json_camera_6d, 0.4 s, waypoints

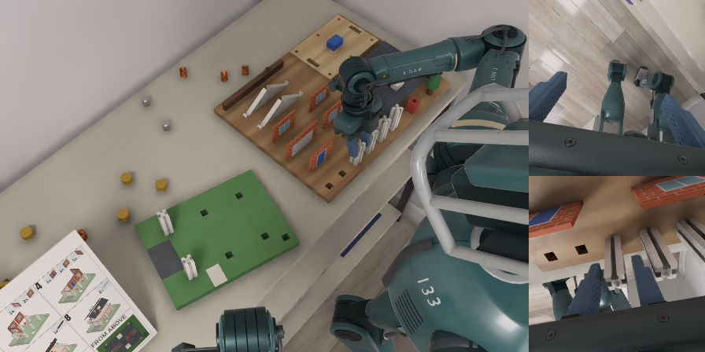R 219 -69 1270, 15 65 74, 70 -60 38, 34. L -21 299 820, 0 54 84, 18 -83 53, 110. Base. Camera 1114, 0 -54 -84
{"right": {"position": [0.219, -0.069, 1.270], "rotation": [-0.698, -0.462, 0.548, 0.700, -0.603, 0.383], "gripper": 0.034}, "left": {"position": [-0.021, 0.299, 0.820], "rotation": [-0.983, -0.154, 0.097, 0.182, -0.829, 0.528], "gripper": 0.110}, "base": [0.000, 0.000, 0.000]}

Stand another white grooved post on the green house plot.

{"right": {"position": [0.219, -0.065, 1.276], "rotation": [-0.699, -0.463, 0.545, 0.699, -0.603, 0.384], "gripper": 0.034}, "left": {"position": [-0.021, 0.299, 0.820], "rotation": [-0.983, -0.154, 0.097, 0.182, -0.830, 0.528], "gripper": 0.110}, "base": [0.000, 0.000, 0.000]}
